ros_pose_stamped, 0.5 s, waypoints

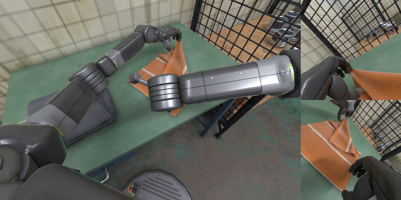R 401 54 886, 4 -1 -100, 97 -24 4, 48, tips 15 15 124, 21 79 125, 4 79 125, -12 78 122, -27 81 109. L 780 148 881, 41 -22 -88, -78 41 -47, 56, tips 15 -15 124, 21 -87 123, 4 -85 124, -13 -79 122, -27 -81 109. Base. Head 20 49. Camera 122 28 1296, 53 23 -82, 34 -94 -4
right_pose: {position: {x: 0.4011, y: 0.0535, z: 0.8863}, orientation: {x: 0.787, y: 0.617, z: 0.013, w: 0.014}}
right_gripper: {position: 0.0485}
right_thumb: {thumb_x: 0.0147, thumb_y: 0.0151, thumb_z: 0.1243}
right_index: {index_x: 0.0207, index_y: 0.0786, index_z: 0.1255}
right_middle: {middle_x: 0.0041, middle_y: 0.0786, middle_z: 0.1254}
right_ring: {ring_x: -0.0123, ring_y: 0.0784, ring_z: 0.1218}
right_little: {little_x: -0.0274, little_y: 0.0806, little_z: 0.1091}
left_pose: {position: {x: 0.7802, y: 0.1477, z: 0.8806}, orientation: {x: -0.503, y: 0.830, z: -0.205, w: 0.124}}
left_gripper: {position: 0.0563}
left_thumb: {thumb_x: 0.0154, thumb_y: -0.0146, thumb_z: 0.1243}
left_index: {index_x: 0.0214, index_y: -0.0868, index_z: 0.1233}
left_middle: {middle_x: 0.0042, middle_y: -0.0850, middle_z: 0.1236}
left_ring: {ring_x: -0.0126, ring_y: -0.0787, ring_z: 0.1216}
left_little: {little_x: -0.0272, little_y: -0.0810, little_z: 0.1093}
base: {forward: 0.0000, left: 0.0000, turn_left: 0.000}
head: {pan: 0.350, tilt: 0.851}

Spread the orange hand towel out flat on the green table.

right_gripper: {position: 0.0483}
right_thumb: {thumb_x: 0.0147, thumb_y: 0.0152, thumb_z: 0.1243}
right_index: {index_x: 0.0206, index_y: 0.0787, index_z: 0.1254}
right_middle: {middle_x: 0.0042, middle_y: 0.0787, middle_z: 0.1253}
right_ring: {ring_x: -0.0122, ring_y: 0.0781, ring_z: 0.1218}
right_little: {little_x: -0.0274, little_y: 0.0804, little_z: 0.1090}
left_pose: {position: {x: 0.7802, y: 0.1476, z: 0.8806}, orientation: {x: -0.503, y: 0.830, z: -0.205, w: 0.124}}
left_gripper: {position: 0.0484}
left_thumb: {thumb_x: 0.0153, thumb_y: -0.0139, thumb_z: 0.1246}
left_index: {index_x: 0.0192, index_y: -0.0759, index_z: 0.1251}
left_middle: {middle_x: 0.0051, middle_y: -0.0806, middle_z: 0.1256}
left_ring: {ring_x: -0.0130, ring_y: -0.0782, ring_z: 0.1219}
left_little: {little_x: -0.0271, little_y: -0.0812, little_z: 0.1093}
base: {forward: 0.0000, left: 0.0001, turn_left: 0.000}
head: {pan: 0.347, tilt: 0.848}
